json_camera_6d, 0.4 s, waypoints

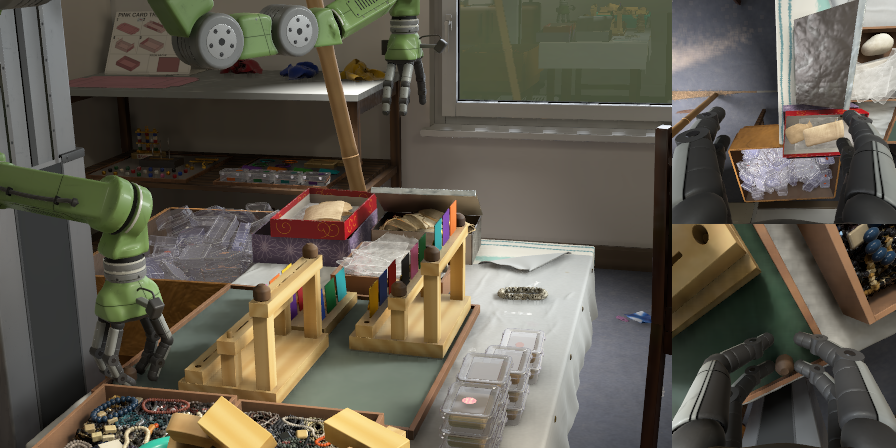R -296 219 1452, 3 96 27, -75 20 -63, 21, tips 18 -18 147, 18 19 147, -18 20 146, -18 -19 146. L 147 -256 2099, 3 96 27, -35 26 -90, 126, tips 18 74 147, 18 -74 147, -18 -74 147, -18 74 147. Base. Camera 621, -3 -96 -27
{"right": {"position": [-0.296, 0.219, 1.452], "rotation": [0.662, 0.182, -0.727, -0.749, 0.203, -0.631], "gripper": 0.021, "thumb": [0.018, -0.018, 0.147], "index": [0.018, 0.019, 0.147], "middle": [-0.018, 0.020, 0.146], "ring": [-0.018, -0.019, 0.146]}, "left": {"position": [0.147, -0.256, 2.099], "rotation": [0.937, 0.069, -0.341, -0.347, 0.262, -0.900], "gripper": 0.126, "thumb": [0.018, 0.074, 0.147], "index": [0.018, -0.074, 0.147], "middle": [-0.018, -0.074, 0.147], "ring": [-0.018, 0.074, 0.147]}, "base": [0.000, 0.000, 0.000]}

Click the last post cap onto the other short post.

{"right": {"position": [-0.295, 0.211, 1.451], "rotation": [0.649, 0.186, -0.738, -0.760, 0.199, -0.619], "gripper": 0.010, "thumb": [0.019, -0.016, 0.147], "index": [0.018, 0.016, 0.147], "middle": [-0.018, 0.016, 0.147], "ring": [-0.018, -0.016, 0.146]}, "left": {"position": [0.147, -0.256, 2.100], "rotation": [0.937, 0.070, -0.342, -0.348, 0.263, -0.900], "gripper": 0.126, "thumb": [0.018, 0.074, 0.147], "index": [0.018, -0.074, 0.147], "middle": [-0.018, -0.074, 0.147], "ring": [-0.018, 0.074, 0.147]}, "base": [0.000, 0.000, 0.000]}
